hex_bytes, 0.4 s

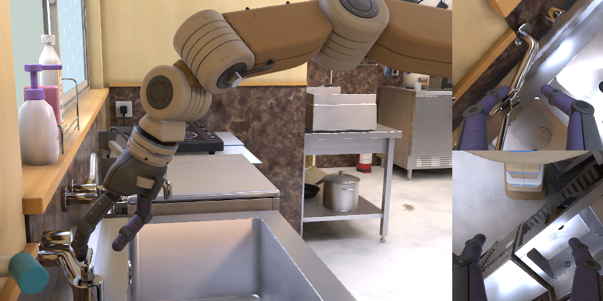R 374 42 1098, 0 100 0, -57 0 -82, 126, tips 0 -74 146, 0 74 147. L -163 265 641, -44 89 13, 54 15 83, 47, tips 0 29 146, 0 -35 148. Camera 1250, 0 20 98, 100 -1 0

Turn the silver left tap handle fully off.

8047FB7FD8008008000008008008008008008008037F87FC800800800C868008627FD8007D97F3
